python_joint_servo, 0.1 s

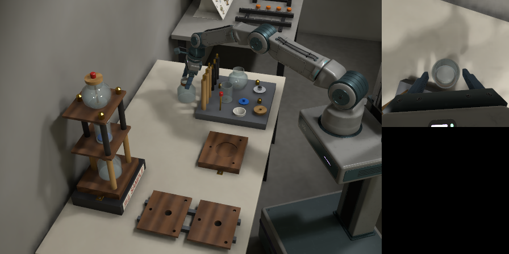R joints 55 72 -3 45 21 52 -60, 525 -590 69, 31 -4 -95, -12 -99 1, 85. Torso joints 533. Base. Camera 944 1205 1325, -18 -75 -64, -97 25 -2
arm.servo_j([0.954, 1.263, -0.050, 0.784, 0.358, 0.904, -1.040])
arm.gripper.move(0.085)
torso.move(0.533)
base.move(0.000, 0.000, 0.000)

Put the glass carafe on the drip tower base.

arm.servo_j([0.955, 1.266, -0.048, 0.779, 0.357, 0.909, -1.048])
arm.gripper.move(0.045)
